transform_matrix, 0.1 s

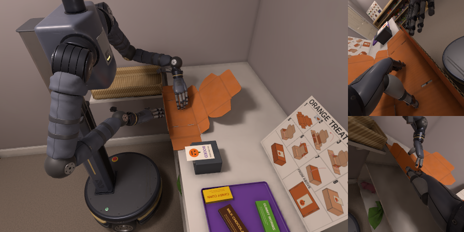R 244 -14 809, 23 20 -95, 72 63 30, 27, tips 55 103 75, 26 139 103, 5 153 103, -15 138 104, -39 120 88. L 414 153 815, 5 -3 -100, -5 100 -3, 96, tips 15 11 123, 21 -106 124, 1 -107 126, -12 -107 121, -28 -104 102. Base. Camera 344 -847 1602, 3 74 -67, 100 -7 -3
right matrix: -0.660 0.716 0.228 0.244 0.751 0.629 0.198 -0.014 -0.002 0.303 -0.953 0.809; gripper: 0.027; thumb: 0.055 0.103 0.075; index: 0.026 0.139 0.103; middle: 0.005 0.153 0.103; ring: -0.015 0.138 0.104; little: -0.039 0.120 0.088
left matrix: -0.998 -0.048 0.047 0.414 -0.050 0.998 -0.031 0.153 -0.046 -0.034 -0.998 0.815; gripper: 0.096; thumb: 0.015 0.011 0.123; index: 0.021 -0.106 0.124; middle: 0.001 -0.107 0.126; ring: -0.012 -0.107 0.121; little: -0.028 -0.104 0.102
base: 0.000 0.000 0.000

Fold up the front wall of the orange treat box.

right matrix: -0.660 0.725 0.198 0.275 0.751 0.638 0.169 -0.014 -0.004 0.261 -0.965 0.814; gripper: 0.029; thumb: 0.055 0.103 0.074; index: 0.027 0.144 0.097; middle: 0.005 0.154 0.102; ring: -0.018 0.147 0.094; little: -0.040 0.123 0.085
left matrix: -0.999 -0.042 0.029 0.412 -0.042 0.999 -0.017 0.154 -0.028 -0.019 -0.999 0.803; thumb: 0.015 0.009 0.124; middle: 0.003 -0.110 0.126; ring: -0.012 -0.107 0.122; little: -0.028 -0.105 0.102
